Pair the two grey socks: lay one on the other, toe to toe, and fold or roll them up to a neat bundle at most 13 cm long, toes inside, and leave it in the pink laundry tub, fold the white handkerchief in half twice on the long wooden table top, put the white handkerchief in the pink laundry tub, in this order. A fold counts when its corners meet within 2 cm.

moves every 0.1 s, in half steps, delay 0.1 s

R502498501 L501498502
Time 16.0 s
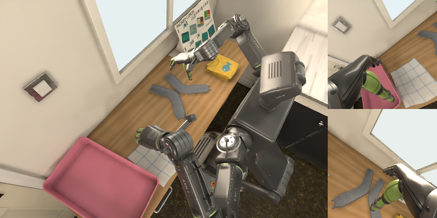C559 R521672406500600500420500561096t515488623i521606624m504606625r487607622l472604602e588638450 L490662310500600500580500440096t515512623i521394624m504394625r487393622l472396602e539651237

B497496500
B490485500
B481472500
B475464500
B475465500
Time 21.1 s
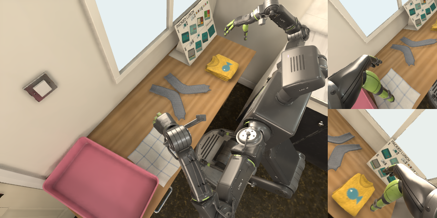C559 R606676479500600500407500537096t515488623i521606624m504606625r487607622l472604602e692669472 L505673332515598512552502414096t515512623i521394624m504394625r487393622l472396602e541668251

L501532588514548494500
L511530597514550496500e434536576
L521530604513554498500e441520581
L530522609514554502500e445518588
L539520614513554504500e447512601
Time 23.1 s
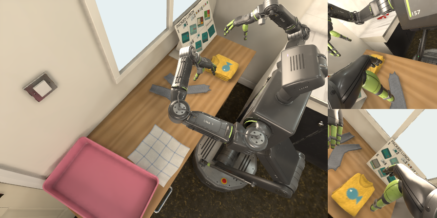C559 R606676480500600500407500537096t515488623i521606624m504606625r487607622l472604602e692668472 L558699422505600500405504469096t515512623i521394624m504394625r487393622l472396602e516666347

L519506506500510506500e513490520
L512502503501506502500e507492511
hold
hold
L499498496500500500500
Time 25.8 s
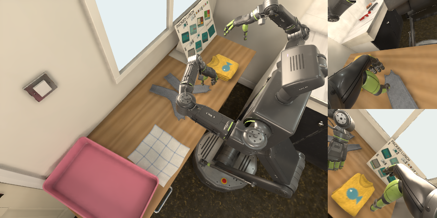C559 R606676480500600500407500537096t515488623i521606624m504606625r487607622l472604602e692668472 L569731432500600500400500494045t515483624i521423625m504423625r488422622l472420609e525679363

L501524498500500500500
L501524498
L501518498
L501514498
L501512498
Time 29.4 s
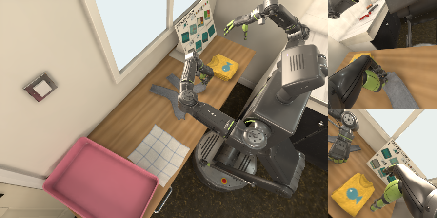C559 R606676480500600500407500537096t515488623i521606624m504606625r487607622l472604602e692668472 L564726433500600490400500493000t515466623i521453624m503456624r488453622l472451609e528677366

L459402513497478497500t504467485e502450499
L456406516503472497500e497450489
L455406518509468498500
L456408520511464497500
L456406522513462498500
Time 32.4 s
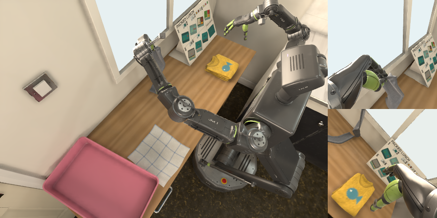C559 R606676480500600500407500537096t515488623i521606624m504606625r487607622l472604602e692668472 L483665443531586541547524415000t513464623i522453625m504453625r488453622l472451609e517651340

hold
L501498496
hold
hold
hold
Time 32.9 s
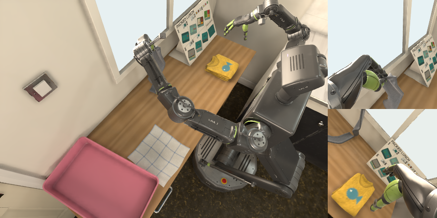C559 R606676480500600500407500537096t515488623i521606624m504606625r487607622l472604602e692668472 L483665442531586541547524415000t513464623i522453625m504453625r488453622l472451609e516651339

hold
hold
hold
hold
hold
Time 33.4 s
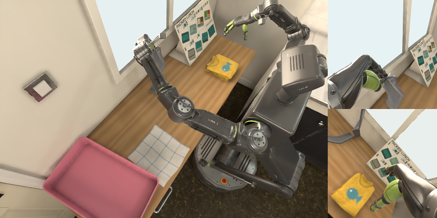C559 R606676480500600500407500537096t515488623i521606624m504606625r487607622l472604602e692668472 L483665442531586541547524415000t513464623i522453625m504453625r488453622l472451609e516651339

hold
hold
hold
hold
hold
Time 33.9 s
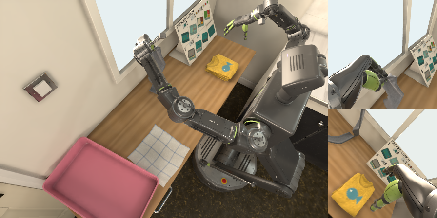C559 R606676480500600500407500537096t515488623i521606624m504606625r487607622l472604602e692668472 L483665442531586541547524415000t513464623i522453625m504453625r488453622l472451609e516651339

hold
hold
hold
hold
hold
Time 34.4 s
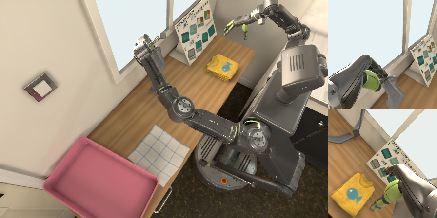C559 R606676480500600500407500537096t515488623i521606624m504606625r487607622l472604602e692668472 L483665442531586541547524415000t513465623i522453625m504453625r488453622l472451609e516651339

hold
hold
hold
hold
hold
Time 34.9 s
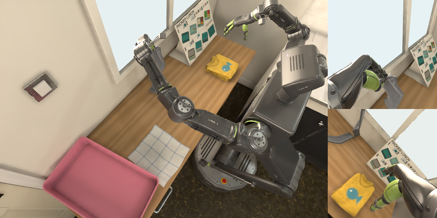C559 R606676480500600500407500537096t515488623i521606624m504606625r487607622l472604602e692668472 L483665442531586541547524415000t513465623i522453625m504453625r488453622l472451609e516651339

hold
hold
hold
hold
hold
L501516498497500497500
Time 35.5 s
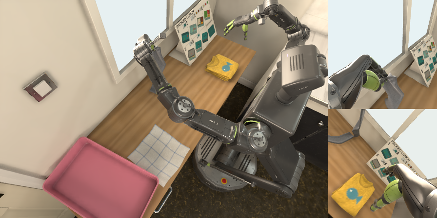C559 R606676480500600500407500537096t515488623i521606624m504606625r487607622l472604602e692668472 L483665442531586541547524415000t513465623i522453625m504453625r488453622l472451609e516651339

L501538496493500494500
L505558489492500491500
L512566481490502493500
L523560465488504499500e485512458
L533552451489506503500e484502441
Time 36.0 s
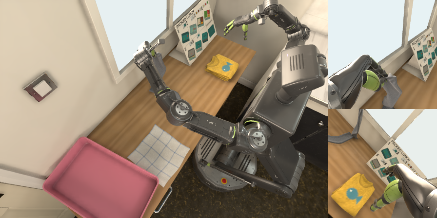C559 R606676480500600500407500537096t515488623i521606624m504606625r487607622l472604602e692668472 L485676440536586536548516414000t513465623i522453625m504454625r488453622l472451609e514655337

L537544446488506505500e489494438
L539544445488506507500e492494443
L541544447488506507500
L539546447488506507500
L537544446488506507500
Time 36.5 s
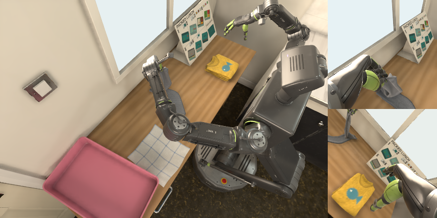C559 R606676480500600500407500537096t515488623i521606624m504606625r487607622l472604602e692668472 L495691426533591524542508410000t513465623i522453625m504454625r488453622l472451609e511655321

L537546444488506507500
L537548444488508507500
L537546446489508509500
L533548445492506512500e505494456
L532548443495506515500
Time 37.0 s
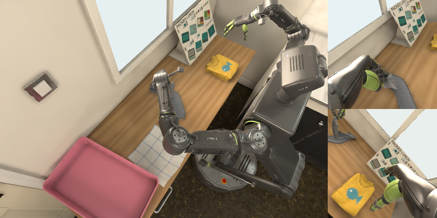C559 R606676480500600500407500537096t515488623i521606624m504606625r487607622l472604602e692668472 L505704412528595512536501407000t513465623i522453625m504454625r488453622l472451609e511655308

L532550443495506515500
L532550443496506513500
L532550443494506513500
L532550443494506515500
L529550444495506515500
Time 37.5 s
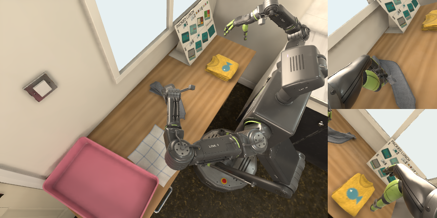C559 R606676479500600500407500537096t515488623i521606624m504606625r487607622l472604602e692668472 L514719396515599506531501405000t513465623i522453625m504454625r488453622l472451609e513656296

L529548446496506513500e508512467
L527544452494506513500
L523538459495506511500
L518530466498504508500
L514520475498502506500
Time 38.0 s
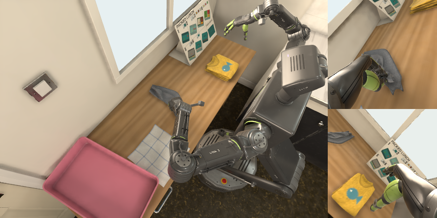C559 R606676479500600500407500537096t515488623i521606624m504606625r487607622l472604602e692668472 L521731383503600501525500403000t513465623i522453625m504454625r488453622l472451609e515660287

L506512485
hold
L500498500499500502500
L500498500
hold
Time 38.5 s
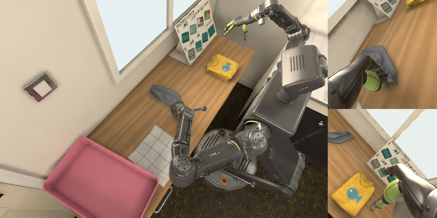C559 R606676479500600500407500537096t515488623i521606624m504606625r487607622l472604602e692668472 L523734379500600500524500403000t513465623i522453625m504454625r488453622l472451609e516662284

hold
hold
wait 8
L493482510501498496500
L484464525503496490500
L478450539504496487500
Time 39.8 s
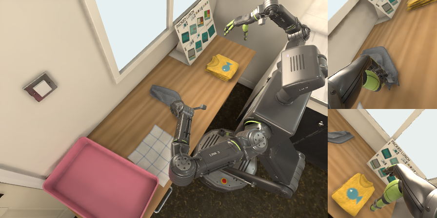C559 R606676479500600500407500537096t515488623i521606624m504606625r487607622l472604602e692668472 L522732381502600501525500403000t513465623i522453625m504454625r488453622l472451609e515662285

L473438548505494485500
L470432552505492483500e496470534
L468430553508492481500e496474534
L467428555508492481500
L470428554506492481500
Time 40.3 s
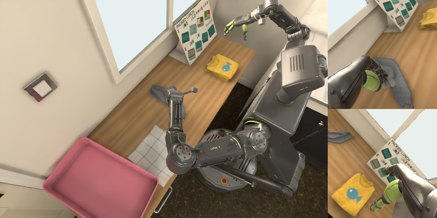C559 R606676480500600500407500537096t515488623i521606624m504606625r487607622l472604602e692668472 L514715395517598507532501405000t513465623i522453625m504454625r488453622l472451609e514655293

L470430554506492481500
L468432553507492483500
L466432552509492484500
L464432552508492486500e497490551
L461434553508492486500e500486556
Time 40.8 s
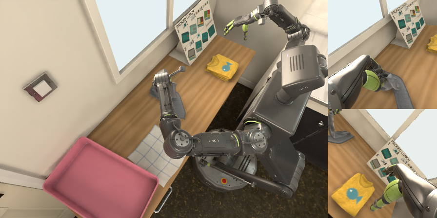C559 R606676480500600500407500537096t515488623i521606624m504606625r487607622l472604602e692668472 L505696411532594514539501408000t513465623i522453625m504454625r488453622l472451609e512653305

L461434553508492486500
L460434551508492486500
L462434551508492486500
L461434553510492488500
L463438556511492491500
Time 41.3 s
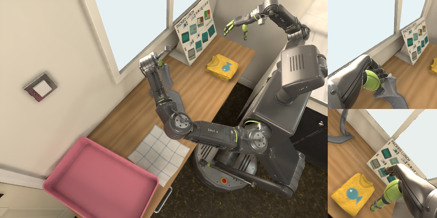C559 R606676480500600500407500537096t515488623i521606624m504606625r487607622l472604602e692668472 L494678426543587524546502411000t513464623i522453625m504453625r488453622l472451609e513651322

L470448558513494498500
L481458559517496507500
L488468555519496514500
L495478546518496518500
L498486535514498515500e509496517
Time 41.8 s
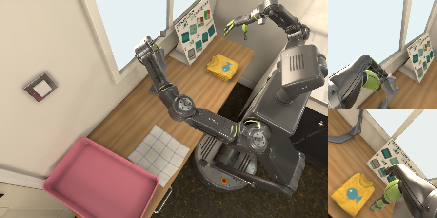C559 R606676480500600500407500537096t515488623i521606624m504606625r487607622l472604602e692668472 L487666443538585537549516414000t513464623i522453625m504453625r488453622l472451609e517650340

L499492525511500512500
L499494512
hold
hold
hold
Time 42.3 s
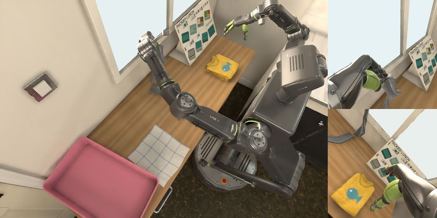C559 R606676480500600500407500537096t515488623i521606624m504606625r487607622l472604602e692668472 L487665448531585542547525415000t513464623i522453625m504453625r488453622l472451609e518650344

hold
hold
hold
hold
hold
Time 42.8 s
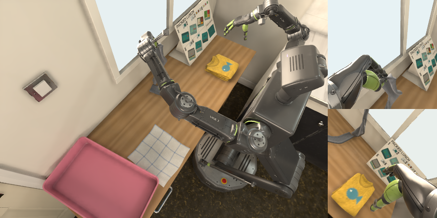C559 R606676480500600500407500537096t515488623i521606624m504606625r487607622l472604602e692668472 L487665448531585542547525415000t513464623i522453625m504453625r488453622l472451609e518650343

hold
hold
hold
hold
hold
